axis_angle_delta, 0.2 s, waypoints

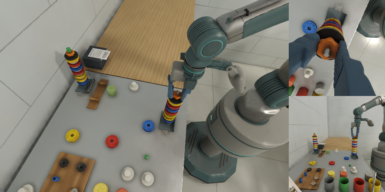R 383 234 239, 0 0 -100, -96 -28 0, 29. Camera 384 591 714, 21 -51 -83, -90 -44 4

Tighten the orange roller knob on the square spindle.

position: -0.1 0.1 0.0; rotation: -0.01 0.01 -1.00 4.5; gripper: 0.0
